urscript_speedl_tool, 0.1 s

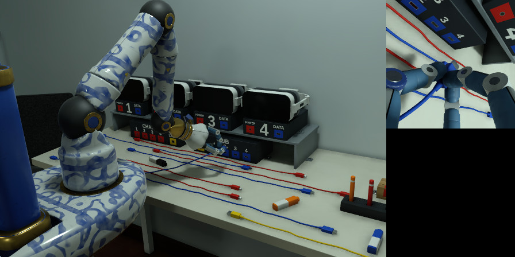R 62 517 1288, 73 54 43, 67 -44 -59, 5, tips 0 -14 145, -1 0 138, -13 10 146. Base. Camera 612, -2 33 94, 100 6 0

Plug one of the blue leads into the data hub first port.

speedl(in_tool([0.042, -0.039, 0.027, 0.51, 0.32, -0.35]), a=5)
rq_move(255)
set_thumb([0.000, 0.000, 0.000])
set_index([0.000, 0.000, 0.000])
set_middle([0.000, 0.000, 0.000])
set_base([0.000, 0.000, 0.00])
